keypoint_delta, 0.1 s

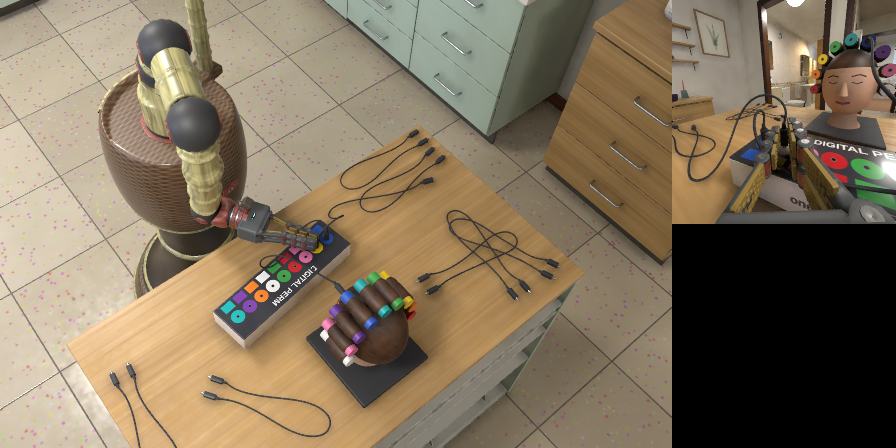R -28 1501 955, 95 5 -30, -30 -1 -95, 12. Base. Camera 2437, 2 83 56, 100 -2 0

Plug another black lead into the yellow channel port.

R500506500497502489504503511 B500500500
